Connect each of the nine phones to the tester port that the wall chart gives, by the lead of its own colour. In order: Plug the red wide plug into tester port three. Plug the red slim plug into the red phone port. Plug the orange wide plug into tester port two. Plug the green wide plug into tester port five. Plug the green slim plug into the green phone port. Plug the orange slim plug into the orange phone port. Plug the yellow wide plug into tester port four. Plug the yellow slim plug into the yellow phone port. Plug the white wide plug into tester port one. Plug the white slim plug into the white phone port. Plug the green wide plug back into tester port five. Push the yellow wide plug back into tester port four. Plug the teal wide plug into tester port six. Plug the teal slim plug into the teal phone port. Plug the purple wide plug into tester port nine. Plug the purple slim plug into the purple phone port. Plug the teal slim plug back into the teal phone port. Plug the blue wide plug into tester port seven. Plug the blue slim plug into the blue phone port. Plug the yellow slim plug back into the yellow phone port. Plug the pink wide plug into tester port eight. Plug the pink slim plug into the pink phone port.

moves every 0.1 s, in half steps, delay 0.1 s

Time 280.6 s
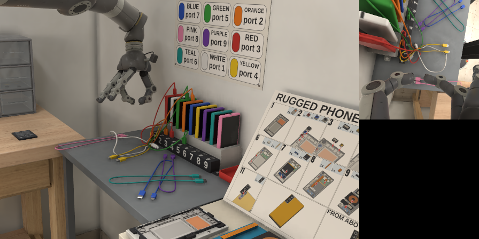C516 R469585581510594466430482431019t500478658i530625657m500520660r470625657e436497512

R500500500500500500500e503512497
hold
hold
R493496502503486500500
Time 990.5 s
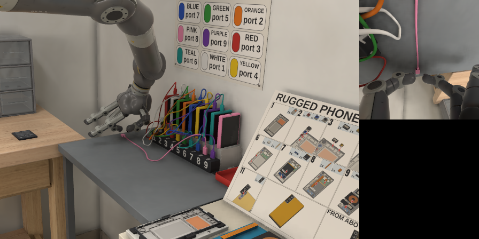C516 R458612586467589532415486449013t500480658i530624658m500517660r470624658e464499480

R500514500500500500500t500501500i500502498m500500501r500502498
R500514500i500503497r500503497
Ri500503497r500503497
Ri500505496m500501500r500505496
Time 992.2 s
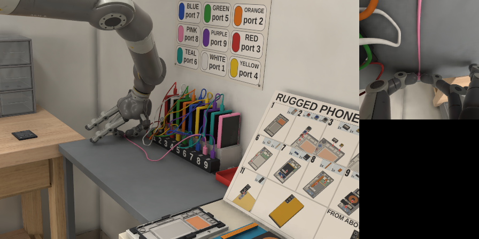C516 R458615586467589531415486449005t500484658i530618662m500512660r470620661e464503482

R500478500t500506497i500494505m500490495r500494504
R498478499t500507496i500493505m500489494
R500478500t500506497i500492505m500491495r500494504
R500480500i500493504r500492505
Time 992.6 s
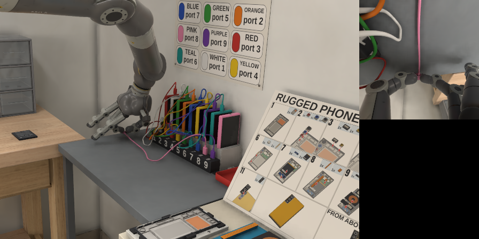C516 R458611586467589531415486449004t500484658i530612667m500512661r470612667e464500481

R497488500i500493504r500492505
Ri500492504r500492505
Ri500493504r500492504
Ri500494503
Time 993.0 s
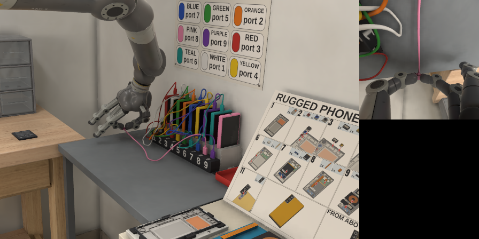C516 R457609586467589531415486449004t500484659i530603673m500512661r470604672e464497480

R501498498t500507496i500495502m500489494r500496502
R497490492496508499500t500508495m500488493r500496502
R492480482494520498500m500487493
R485470471493528496500t500509495m500486492
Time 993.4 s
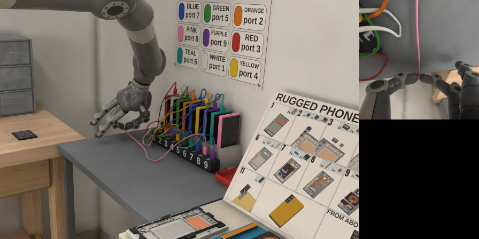C516 R457608585468589531414486451004t500484659i530595676m500512661r470597675e465496480

R484466463490532497500t500510493m500484490
R484464463488532495500t500512493m500481489e489416491
R483466464487534497500t500513492m500480487
R486470467487534500500i500501500m500479487r500501499
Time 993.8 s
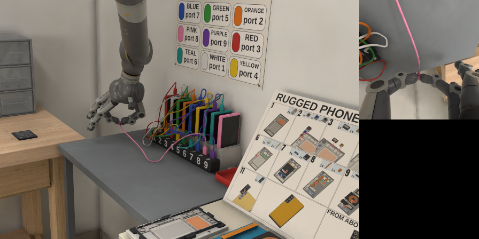C516 R454601578478592532404486474004t500484659i530595676m500512661r470595676e464478477

R491476471487534502500t500514491i500502499m500479486r500502499
R495480472486534504500i500502499m500478486
R495480472488532505500t500515490i500502499m500477485r500502499
R494480471489532504500
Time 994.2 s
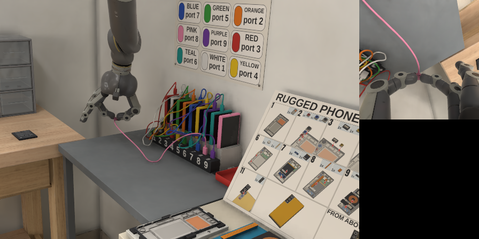C516 R452595571485595528401484502004t500484659i530596675m500512661r470597675e459464478

R494480471488534505500t500516490m500476484
R495480472488534505500t500516489i500499501m500476483r500499500
R495480472486534504500
R495482469486534504500t500517489i500498501m500475483r500498501
